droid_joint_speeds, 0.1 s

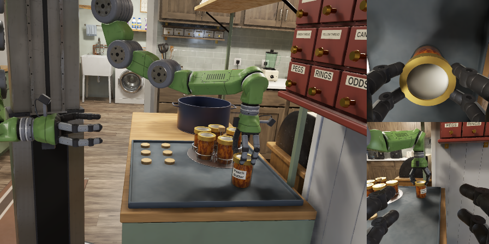R joints 4 -43 60 68 119 -91 22, 443 32 236, 31 95 0, 95 -31 0, 81, tips 18 -48 146, 18 48 146, -18 48 146, -18 -49 147. L joints 33 21 40 38 139 121 -102, 543 497 113, 1 0 -100, 89 -46 1, 56, tips 19 36 146, 18 -37 146, -18 -36 146, -18 36 146. Torso joints 823. Base. Camera 1211 -228 485, -79 55 -27, 56 83 7

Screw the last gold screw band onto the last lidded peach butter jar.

[0.00, 0.00, 0.00, 0.00, 0.00, 0.00, 0.00, 0.36, 0.000, 0.000, 0.000, 0.000, 0.000, 0.000, 0.000, 0.000, 0.000, 0.000, 0.000, 0.000, 0.01, -0.04, 0.21, -0.25, 0.10, -0.12, -1.96, 0.67, 0.000, 0.000, 0.000, 0.000, 0.000, 0.000, 0.000, 0.000, 0.000, 0.000, 0.000, 0.000, 0.000, 0.000, 0.000, 0.00]
